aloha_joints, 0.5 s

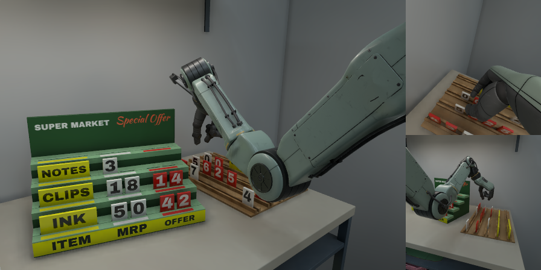R joints -14 34 91 -33 -100 77, 756 58 127, 31 15 -94, 35 -94 -4, 10, tips 19 36 149, 21 77 150, 8 52 89, -14 49 79. Torso joints 633. Base. Camera -169 424 416, 90 -35 -27, -36 -93 3
[-0.237, 0.599, 1.592, -0.575, -1.746, 1.345, 0.09, 0.019, 0.036, 0.149, 0.021, 0.077, 0.150, 0.008, 0.052, 0.089, -0.014, 0.049, 0.079, 0.633, 0.000, 0.000, 0.000]

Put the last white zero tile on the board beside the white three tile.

[-0.170, 0.644, 1.366, -0.559, -1.611, 1.529, 0.09, 0.019, 0.035, 0.149, 0.021, 0.077, 0.150, 0.008, 0.052, 0.089, -0.014, 0.049, 0.079, 0.633, 0.000, 0.000, 0.000]
